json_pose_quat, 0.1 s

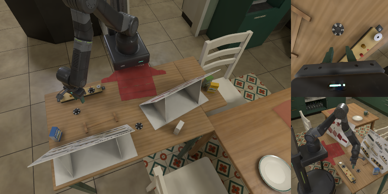R 328 -388 864, 0 0 -100, -74 -67 0, 38. Base. Camera 967 -253 1770, -49 23 -84, 36 93 4
{"arm": {"position": [0.328, -0.388, 0.864], "rotation": [0.000, -0.913, 0.407, 0.003], "gripper": 0.038}, "base": [0.000, 0.000, 0.000]}

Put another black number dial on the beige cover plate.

{"arm": {"position": [0.355, -0.416, 0.857], "rotation": [0.000, -0.960, 0.280, -0.001]}}
